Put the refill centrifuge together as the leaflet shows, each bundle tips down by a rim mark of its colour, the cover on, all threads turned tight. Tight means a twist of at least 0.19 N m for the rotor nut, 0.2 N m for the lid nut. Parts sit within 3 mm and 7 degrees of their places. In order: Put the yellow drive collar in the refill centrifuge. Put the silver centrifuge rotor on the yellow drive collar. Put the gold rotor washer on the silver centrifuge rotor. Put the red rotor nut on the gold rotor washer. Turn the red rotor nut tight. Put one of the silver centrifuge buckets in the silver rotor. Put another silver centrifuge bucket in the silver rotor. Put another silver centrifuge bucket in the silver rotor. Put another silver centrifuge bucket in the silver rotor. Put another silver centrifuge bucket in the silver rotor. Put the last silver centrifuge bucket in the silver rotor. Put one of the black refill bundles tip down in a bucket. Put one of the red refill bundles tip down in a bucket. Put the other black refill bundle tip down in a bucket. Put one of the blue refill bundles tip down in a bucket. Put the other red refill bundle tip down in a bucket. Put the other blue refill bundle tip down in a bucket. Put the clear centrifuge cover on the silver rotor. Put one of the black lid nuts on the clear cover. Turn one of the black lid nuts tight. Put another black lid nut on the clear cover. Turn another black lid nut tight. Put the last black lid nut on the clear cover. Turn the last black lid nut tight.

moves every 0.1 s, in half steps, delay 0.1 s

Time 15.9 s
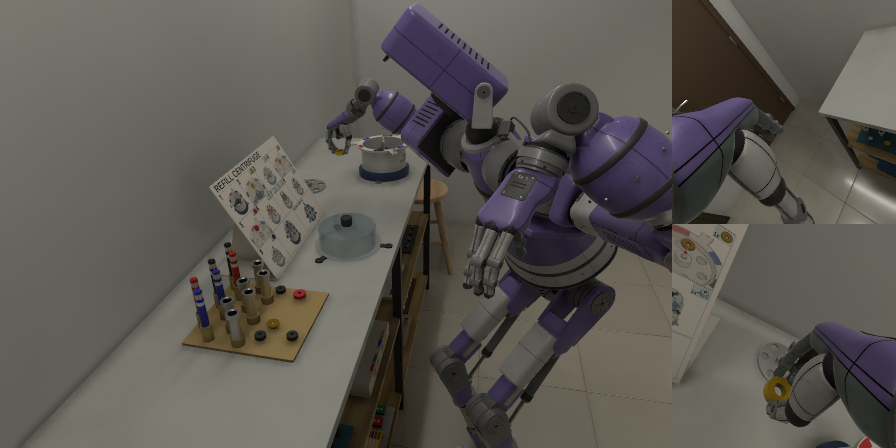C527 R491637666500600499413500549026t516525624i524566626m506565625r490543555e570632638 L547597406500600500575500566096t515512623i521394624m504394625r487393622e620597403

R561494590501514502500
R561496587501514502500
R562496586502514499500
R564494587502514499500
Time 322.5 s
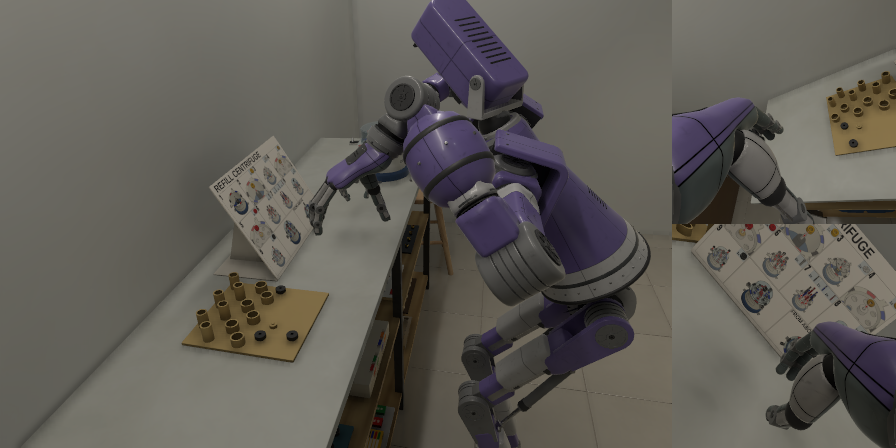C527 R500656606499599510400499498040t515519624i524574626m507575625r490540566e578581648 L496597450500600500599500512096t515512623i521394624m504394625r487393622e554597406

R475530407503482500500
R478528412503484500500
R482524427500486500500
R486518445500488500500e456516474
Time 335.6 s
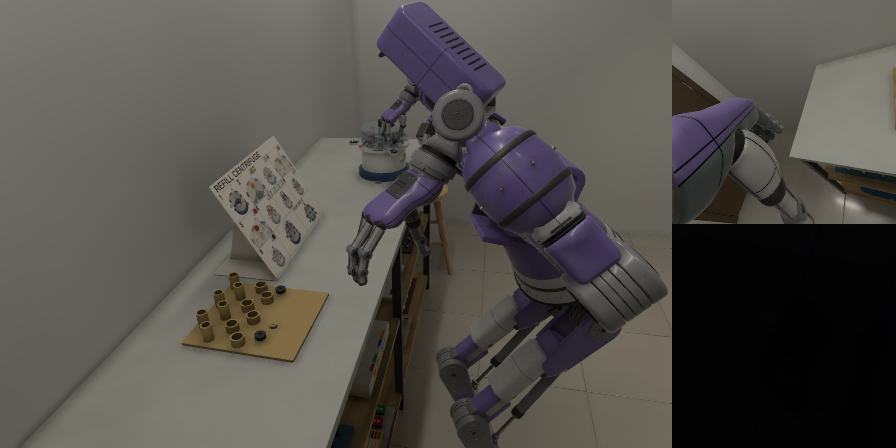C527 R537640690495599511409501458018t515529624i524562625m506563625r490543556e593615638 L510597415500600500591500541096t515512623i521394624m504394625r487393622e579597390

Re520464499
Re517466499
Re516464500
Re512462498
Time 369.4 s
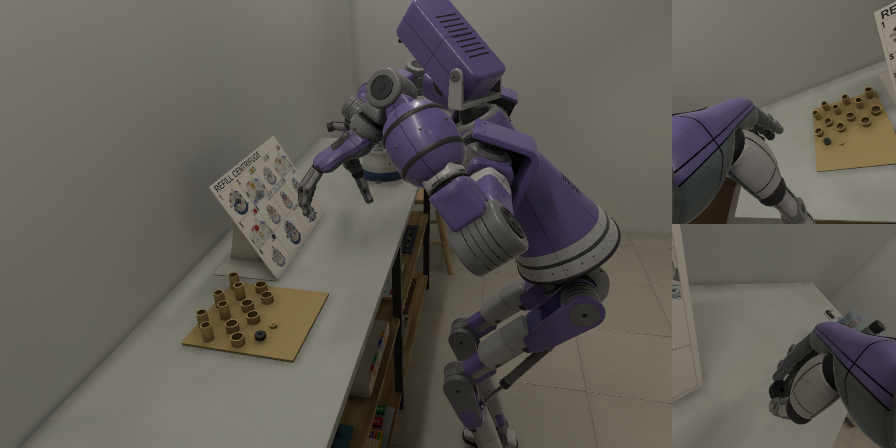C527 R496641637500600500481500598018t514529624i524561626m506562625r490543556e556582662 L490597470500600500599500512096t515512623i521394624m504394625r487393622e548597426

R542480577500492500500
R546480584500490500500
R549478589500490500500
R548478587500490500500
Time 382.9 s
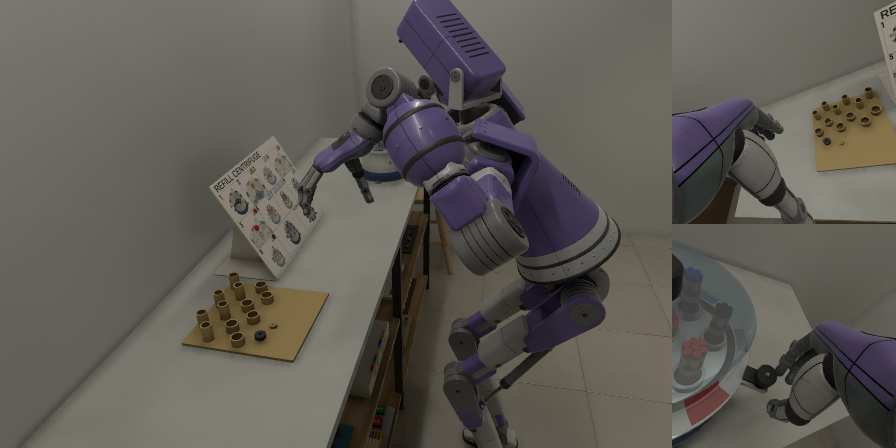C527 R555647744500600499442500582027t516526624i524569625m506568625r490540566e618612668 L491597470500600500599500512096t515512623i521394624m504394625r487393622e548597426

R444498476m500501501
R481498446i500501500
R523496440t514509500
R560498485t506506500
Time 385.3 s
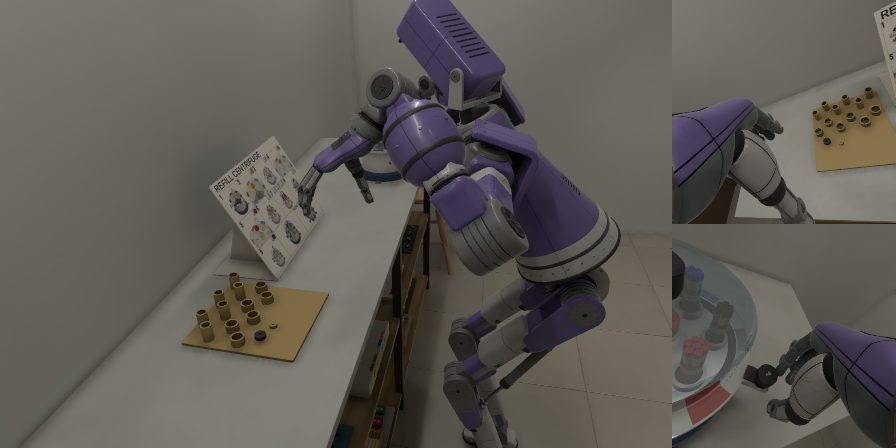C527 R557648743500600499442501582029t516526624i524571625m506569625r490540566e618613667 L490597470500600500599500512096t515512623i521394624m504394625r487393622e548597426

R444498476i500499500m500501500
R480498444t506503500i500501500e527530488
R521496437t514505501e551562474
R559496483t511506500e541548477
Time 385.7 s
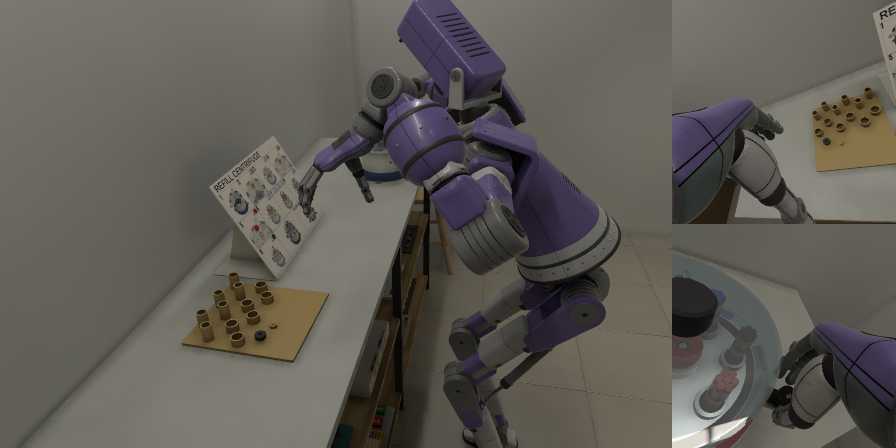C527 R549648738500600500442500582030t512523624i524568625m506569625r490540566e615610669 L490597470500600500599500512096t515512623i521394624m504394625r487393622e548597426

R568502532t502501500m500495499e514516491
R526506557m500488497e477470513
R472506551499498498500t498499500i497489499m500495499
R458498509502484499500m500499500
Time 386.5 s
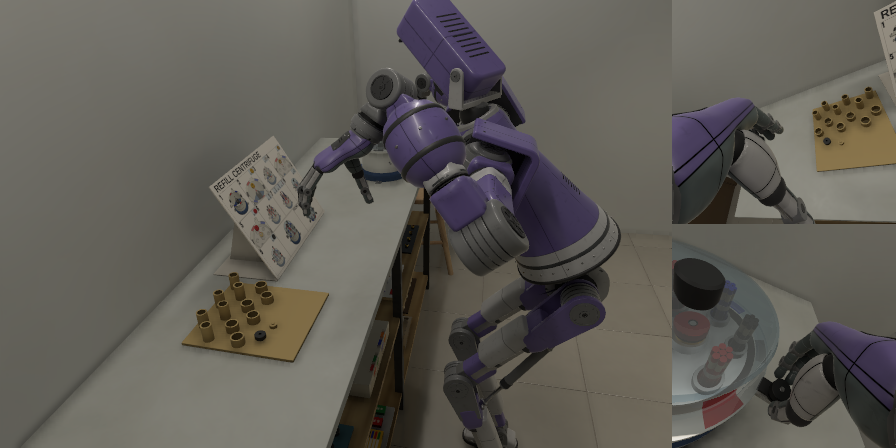C527 R551648740500600500426500567028t514525624i524568625m506568625r490540566e616611669 L490597470500600500599500512096t515512623i521394624m504394625r487393622e548597426

R497500503500462500500
R500500500500462500500
R500500500500466500500
R500500503500480500500
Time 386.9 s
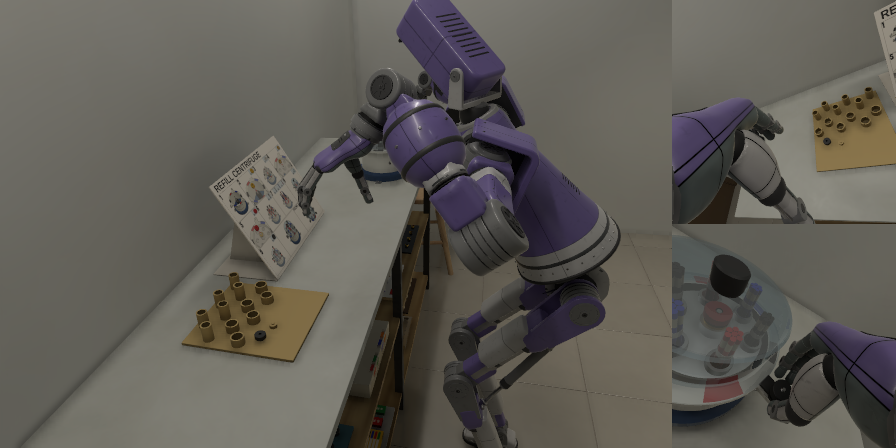C527 R551648740500600500410500543028t515525624i524568625m506568625r490540566e612607670 L490597470500600500599500512096t515512623i521394624m504394625r487393622e548597426

hold
R500500500
hold
Rt499500500i500497500m500498500
R502500499i500495500m500496500
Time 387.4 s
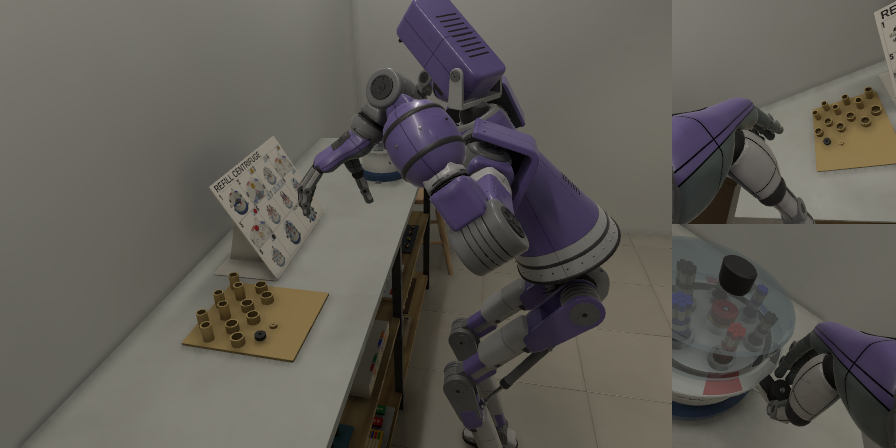C527 R551648741500600500407500538028t516525624i524568625m506568625r490540566e610604671 L490597470500600500599500512096t515512623i521394624m504394625r487393622e548597426

R503500497i500495500m500496500
Ri500494500m500496500
Ri500494500m500496500
Ri500499499m500496500
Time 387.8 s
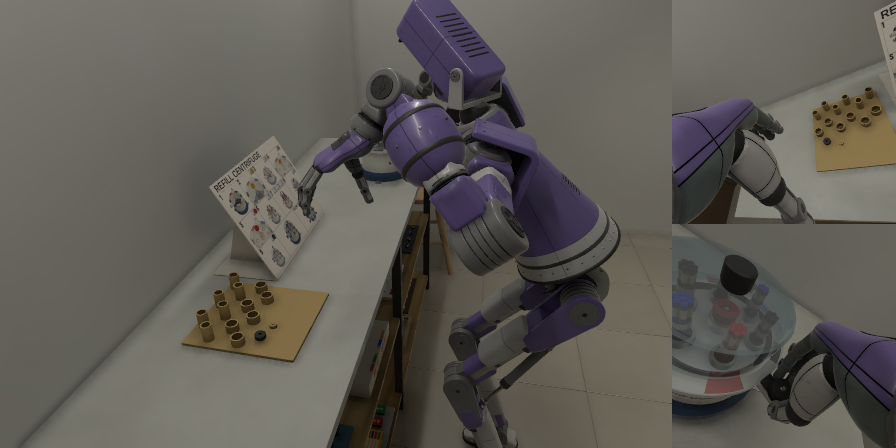C527 R551648740500600500408500538024t515525624i524563626m506564625r490540566e611605671 L490597470500600500599500512096t515512623i521394624m504394625r487393622e548597426

Rt500501500i500497499m500499500
Rt501509498i499494498m500497498
Rt502519495i498489497m500493496r500500497
Rt503528490i497484494m499487494
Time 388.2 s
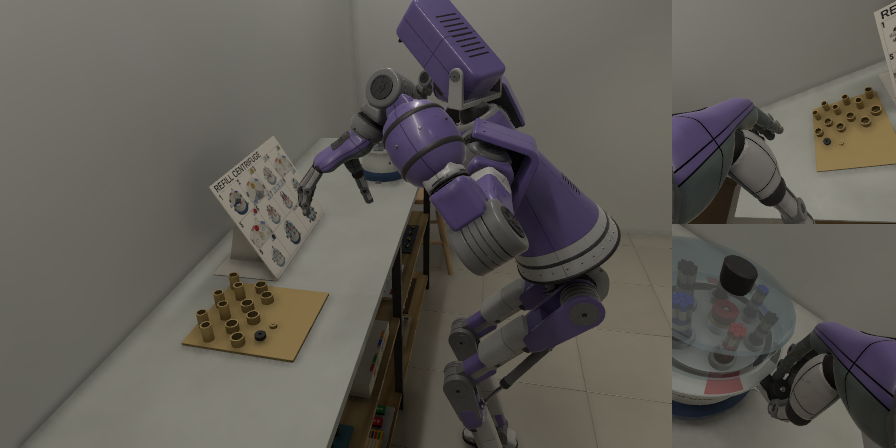C527 R551648740500600500408500538020t515527624i524562626m506562625r490540565e611605671 L490597470500600500599500512096t515512623i521394624m504394625r487393622e548597426

Rt503528489i497483493r500500497
Ri497481493m499487494r500500497
Rm500488495
Rt502527490r500500497
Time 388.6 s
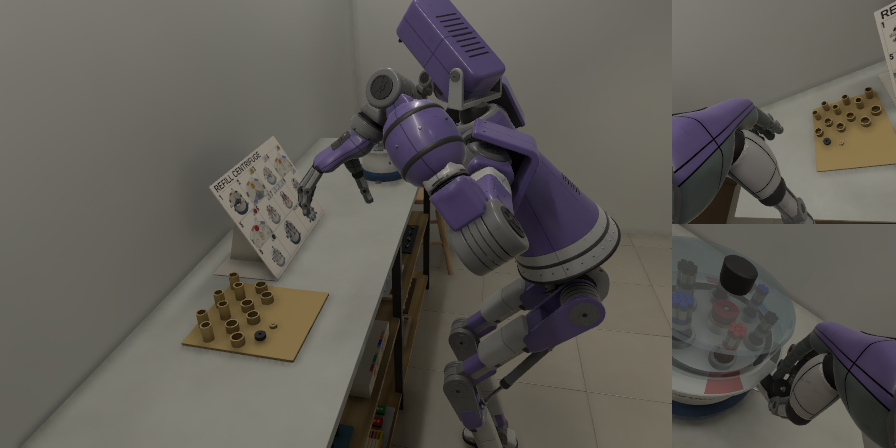C527 R551648740500600500408500538017t516529624i524562626m505561624r490540561e611605670 L490597470500600500599500512096t515512623i521394624m504394625r487393622e548597426

Rr500501497
R502500499499506498500
R500500497499516498500
R500500497500526500500r500501498
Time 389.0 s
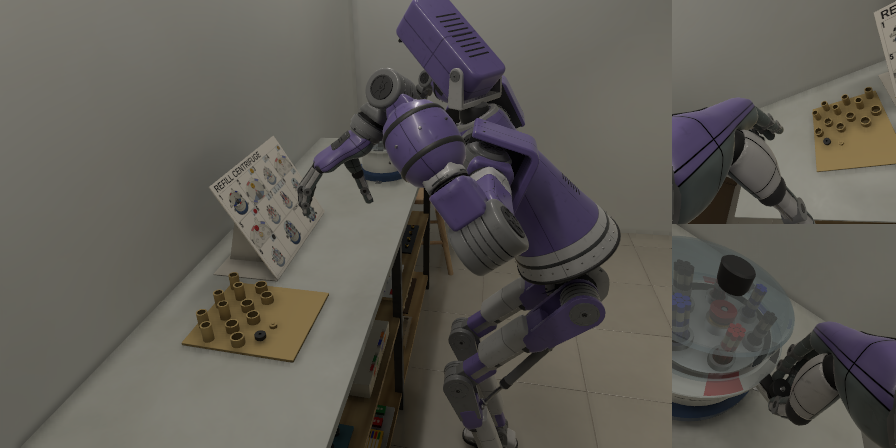C527 R551648740500600500409500542017t515529624i524561626m506561625r490541558e611606670 L490597470500600500599500512096t515512623i521394624m504394625r487393622e548597426

R502500499500528500500
R502500499502528499500
R500500500502526499500m499486494r500501499
R501500502500522500500
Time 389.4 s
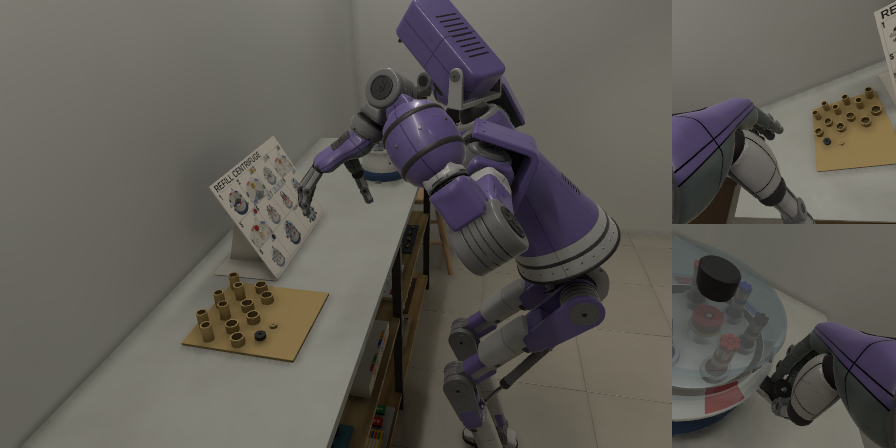C527 R551648740500600500420500559016t511529623i525559625m506562625r490542556e614610669 L490597470500600500599500512096t515512623i521394624m504394625r487393622e548597426

R501500502500522500500t508527490i496485494
R503500500500522500500
R503500500500522500500t511527490
R501500502499520498500
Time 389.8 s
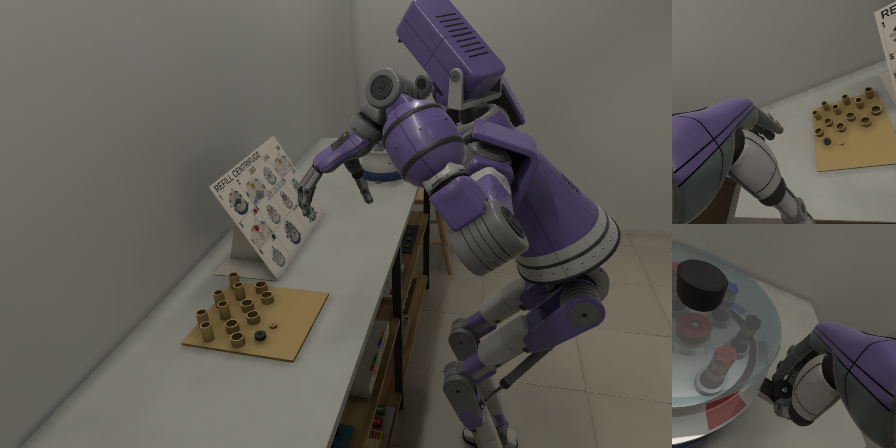C527 R551648740500600500430500572016t509530623i524559625m506562625r490543556e616612668 L490597470500600500599500512096t515512623i521394624m504394625r487393622e548597426

R501500502499514498500
R503500500500510500500t513527490i497484494m499485493
R503500500500510500500
R504500502499508498500
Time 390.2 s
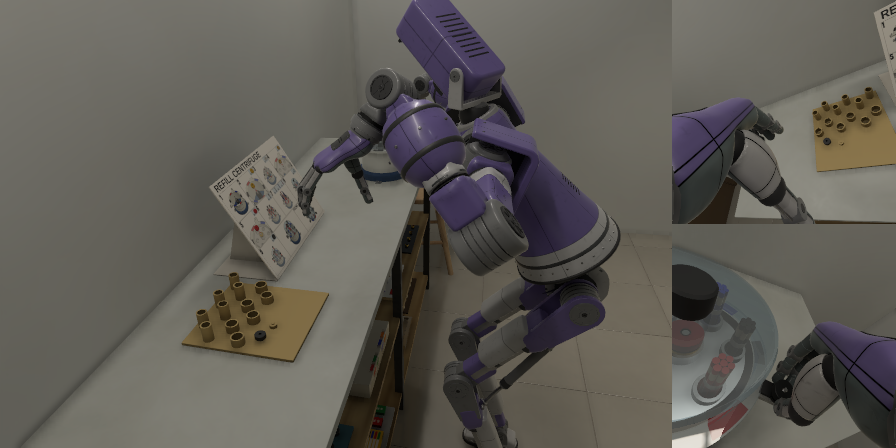C527 R551648740500600500438500578016t510530623i524559626m505562625r490543556e616612668 L490597470500600500599500512096t515512623i521394624m504394625r487393622e548597426

R503500500499508498500
R503500500500510500500t513528490i497484493
R503500500500508500500
R503500500499508498500
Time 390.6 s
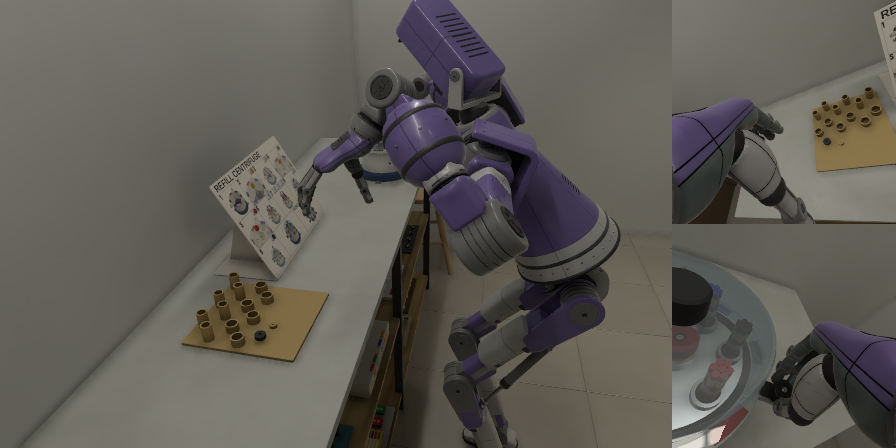C527 R551648740500600500442500582015t510530623i525558625m505562625r490543556e617613668 L490597470500600500599500512096t515512623i521394624m504394625r487393622e548597426

R500500500500508497500t514527489i495484493
R500500500502508499500
R500498500500510500500
R500500500500512500500
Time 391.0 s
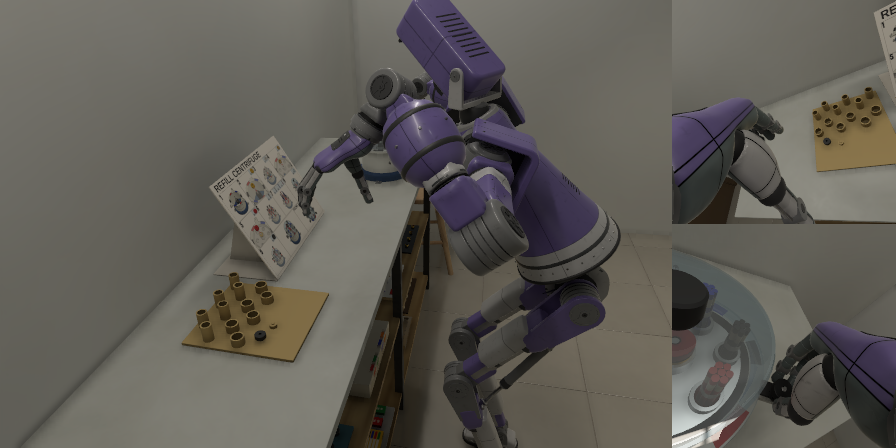C527 R551648740500600500447500585015t511530623i525559626m504561625r490543556e617612668 L490597470500600500599500512096t515512623i521394624m504394625r487393622e548597426

R500500500500518500500t515527489i496482492
R500498500500520500500
R500500500500514500500
R500500500500510500500
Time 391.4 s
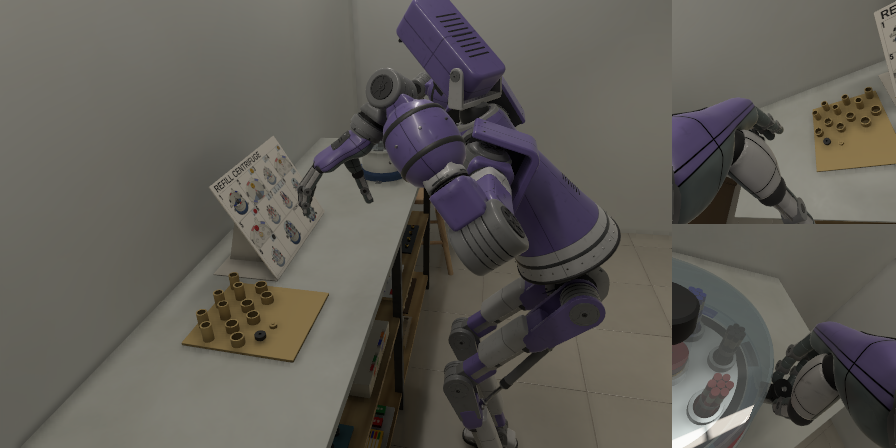C527 R551648740500600500457500590015t511530623i525559625m504561625r490543556e616612668 L490597470500600500599500512096t515512623i521394624m504394625r487393622e548597426

R500500500500500500500
Rt516528489i495482492
hold
hold
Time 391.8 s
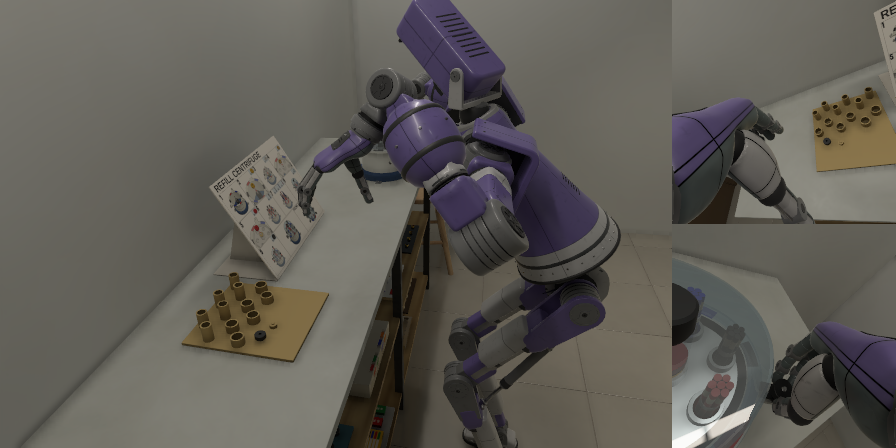C527 R551648740500600500456500590015t511529623i526558625m505561625r490543556e616612668 L490597470500600500599500512096t515512623i521394624m504394625r487393622e548597426

hold
Rt512523493i496485494m501489495
Rt506509498i498494498m501496498
Rt500499500i500501500m499500500
Rm499501500
Rt501499500i500502500m499501500
Rt501498500i500502500m500502500
Rt502496500i500506500m500505500r500500501
Rt503494500i499510500m501507500r500499505
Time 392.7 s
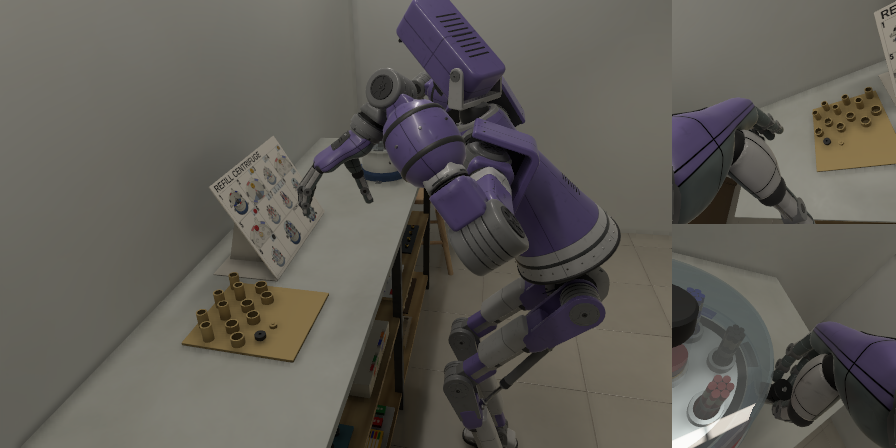C527 R551648740500600500457500590021t511527624i526561625m504564625r490543556e616612668 L490597470500600500599500512096t515512623i521394624m504394625r487393622e548597426

Rt503497501i498508500m502504500r500497506
Rt502500501i498504500m502502500r500498507
R500496500r500499505
R499470496500498500500t501501500r500500504
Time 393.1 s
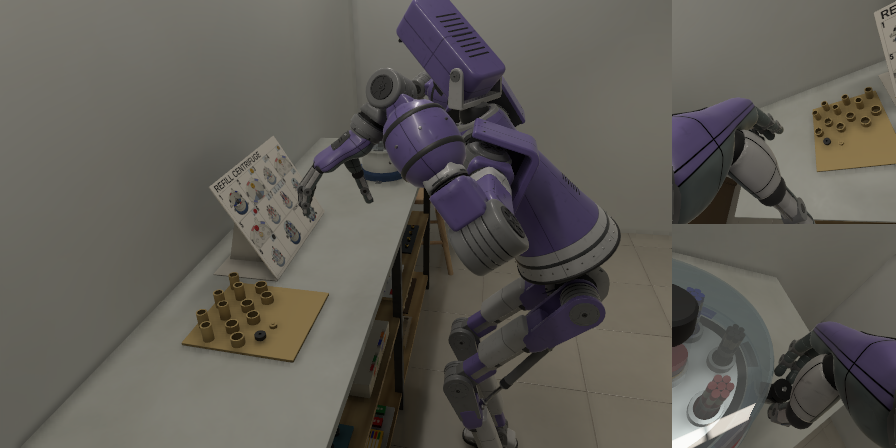C527 R551648740500600500457500590032t514522624i524570625m506570625r490540562e616612668 L490597470500600500599500512096t515512623i521394624m504394625r487393622e548597426

R496440493500496500500
R488422476500492500500
R480420457500486500500
R471430436500480500500
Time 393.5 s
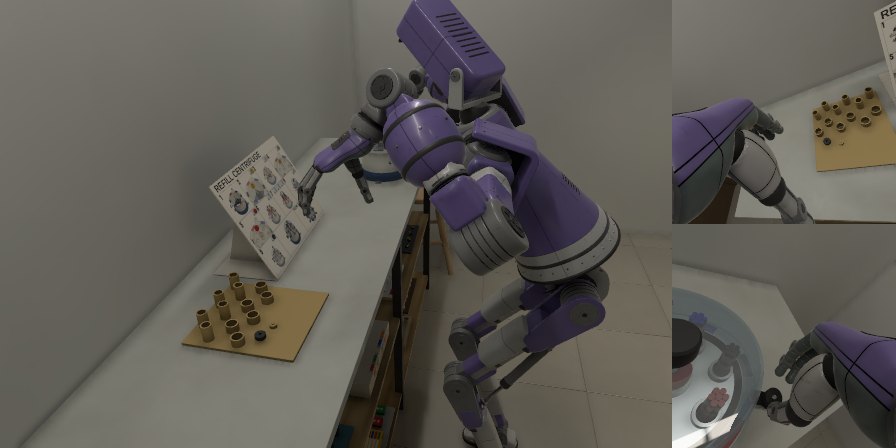C527 R550637738500600501454500589031t515523624i524570625m506570625r490540566e615610669 L490597470500600500599500512096t515512623i521394624m504394625r487393622e548597426

R464446421499476498500
R459462412499472498500
R455476407499470498500
R455494407497470500500
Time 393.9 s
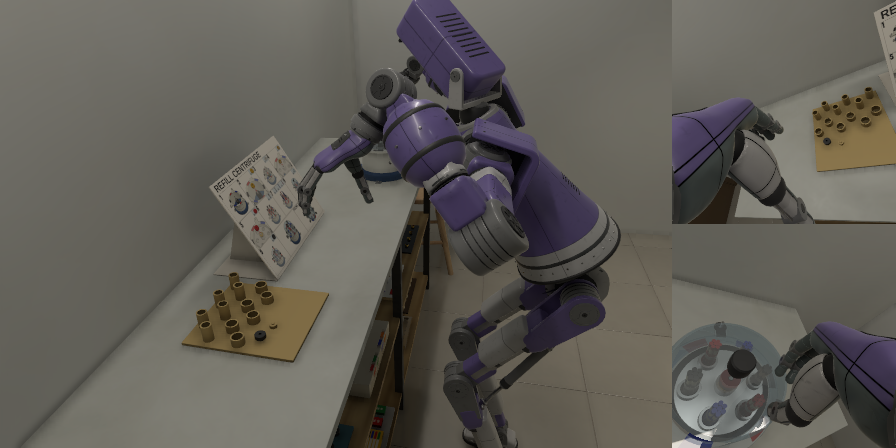C527 R543625724500600501441499581032t515523624i524570625m506570625r490540566e615610669 L490597470500600500599500512096t515512623i521394624m504394625r487393622e548597426

R457512406498470501500
R457526406498470501500e507508496
R457534409497472500500
R458536408497472500500
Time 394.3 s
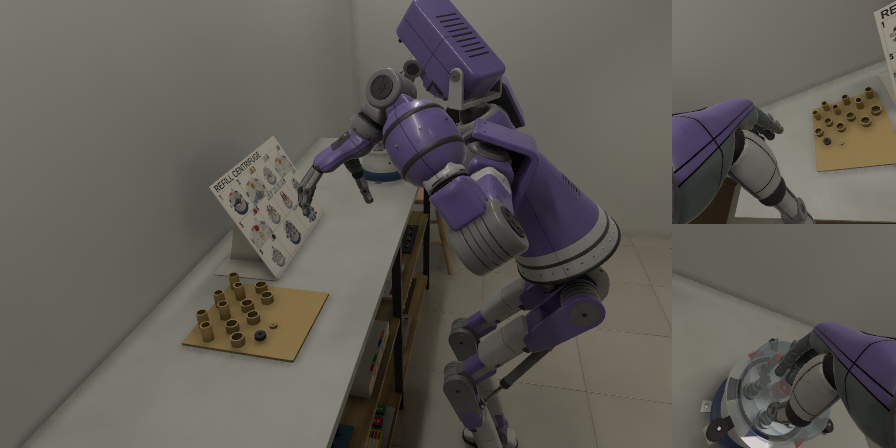C527 R532626701500600501423499564032t515523624i524570625m506570625r490540566e616612668 L490597470500600500599500512096t515512623i521394624m504394625r487393622e548597426

R457536406498470501500
R458538408498470501500
R458536410497472500500
R457536409497472500500
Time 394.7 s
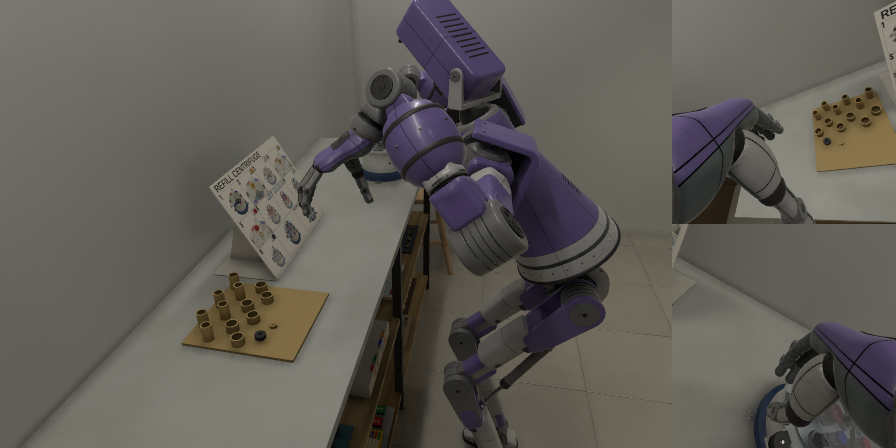C527 R523633681500600501411500545032t515523624i524570625m506570625r490540566e615611669 L490597470500600500599500512096t515512623i521394624m504394625r487393622e548597426

R458536410498472501500
R458536408498470501500
R458536408498470501500
R458536410498472501500
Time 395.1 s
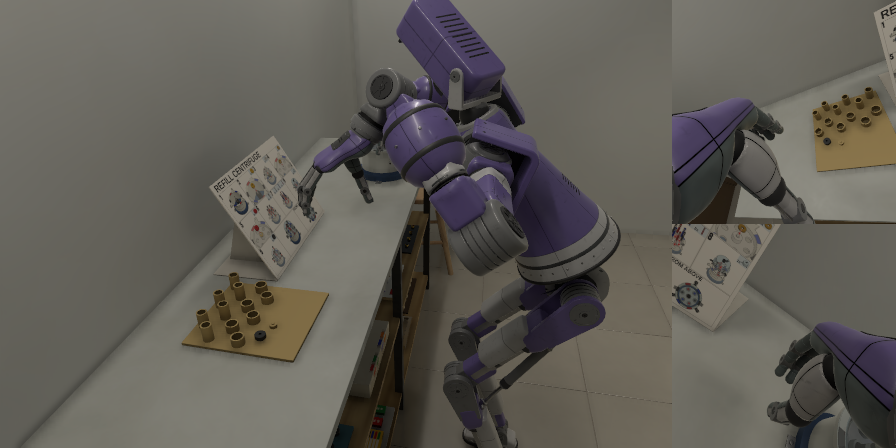C527 R514641661500600501403500525032t515523624i524570625m506570625r490540566e610603671 L490597470500600500599500512096t515512623i521394624m504394625r487393622e548597426

R458536410498472501500
R457536409498472501500e420432501
R458534410498472501500e412444494
R457536406498470501500e402452487
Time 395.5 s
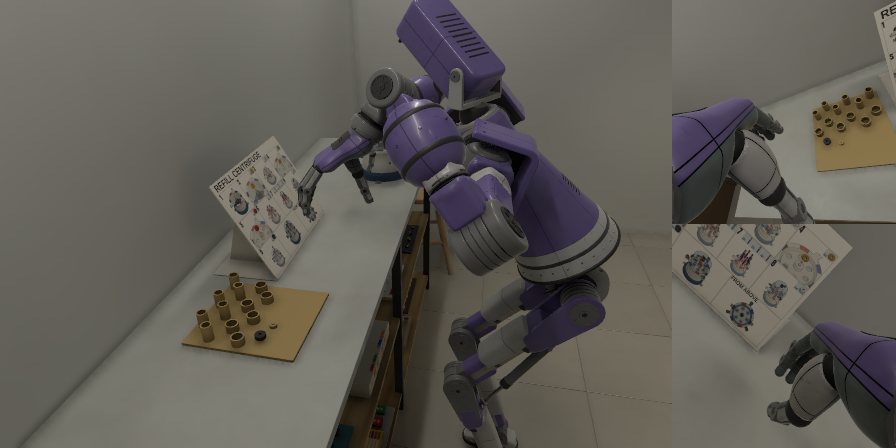C527 R505649641500600501400500504032t515523624i524570625m506570625r490540566e596588672 L490597470500600500599500512096t515512623i521394624m504394625r487393622e548597426

R458536408498470501500e400464481
R457536409497472500500e397476475
R457536409497472500500
R458536410498472501500
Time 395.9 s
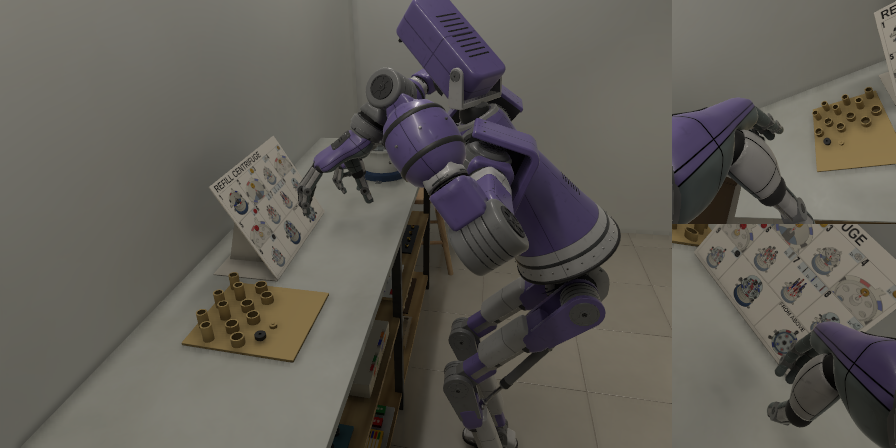C527 R496656621501600501402501482032t515523624i524570625m506570625r490540566e574579668 L490597470500600500599500512096t515512623i521394624m504394625r487393622e548596426

R461532418497474503500
R469526430497478503500
R475520448498484501500
R484510471
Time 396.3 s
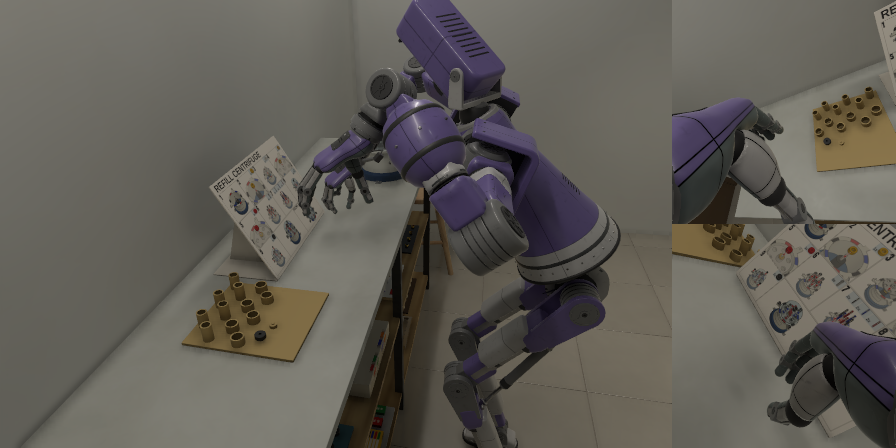C527 R488663603501600500407501463032t515523624i524570625m506570625r490540566e555579660 L490597470500600500599500512096t515512623i521394624m504394625r487393622e548596426

R495504491498496501500
R500500500
hold
hold
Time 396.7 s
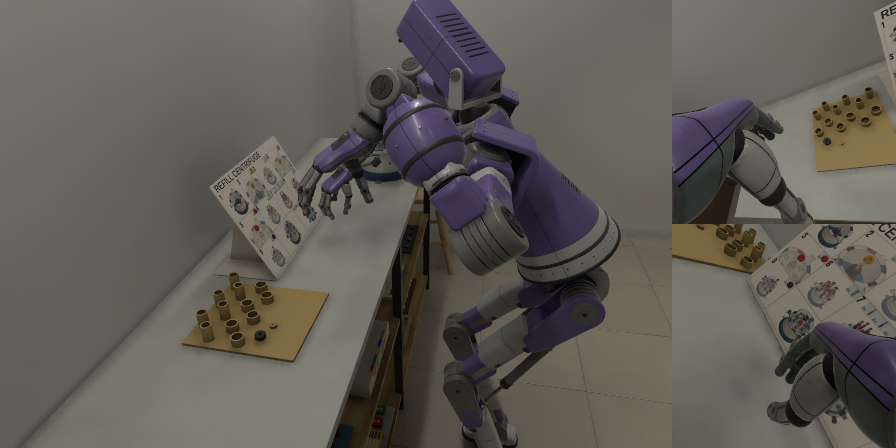C527 R486665599500600500409500459032t515523624i524570625m506570625r490540566e551579658 L490597470500600500599500512096t515512623i521394624m504394625r487393622e548597426

hold
B500501502
B501505509
B503511520
B505517532
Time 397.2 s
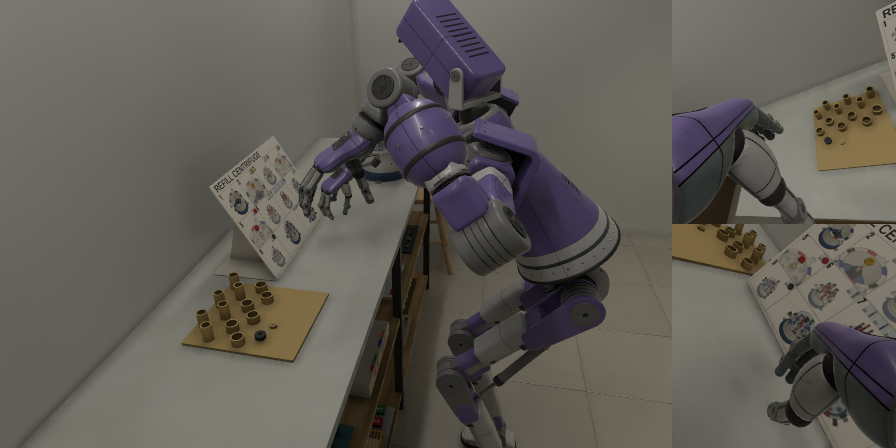C527 R485665598500600499409500458032t515523624i524570625m506570625r490540566e550579657 L491597468500600500599500513096t515512623i521394624m504394625r487393622e549597424

B506522543
B506526551
B507530557
B507533563
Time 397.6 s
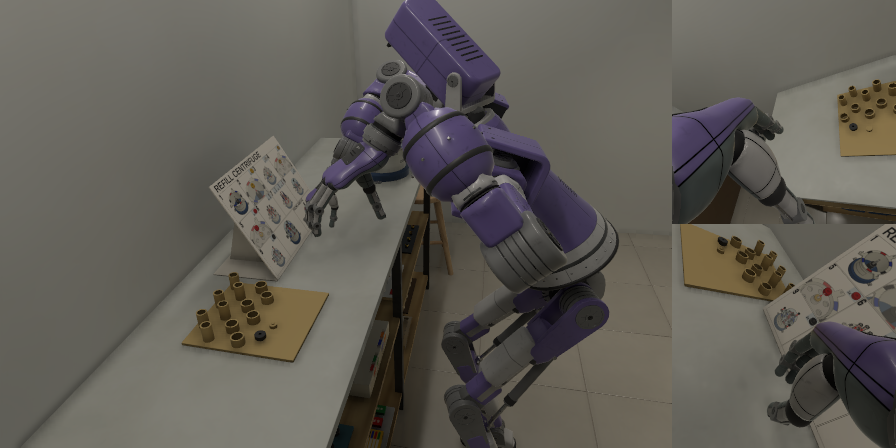C527 R474665575500600499415500447032t515523624i524570625m506570625r490540566e531579642 L496597447500600500597500525096t515512623i521394624m504394625r487393622e560597411

B508535566
B508535568
B508534566
B507533564
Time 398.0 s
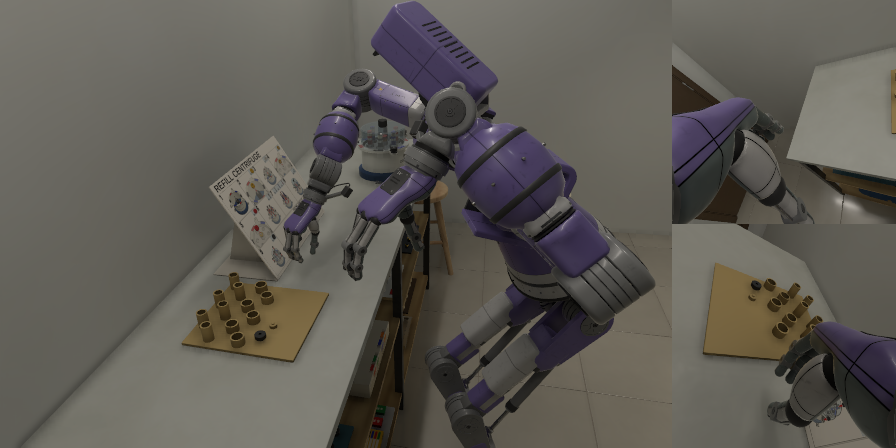C527 R464665540500600499426500433032t515523624i524570625m506570625r490540566e505579613 L508597419500600500591500542096t515512623i521394624m504394625r487393622e580597392

B507531560
B506529554
B506524545
B505518535
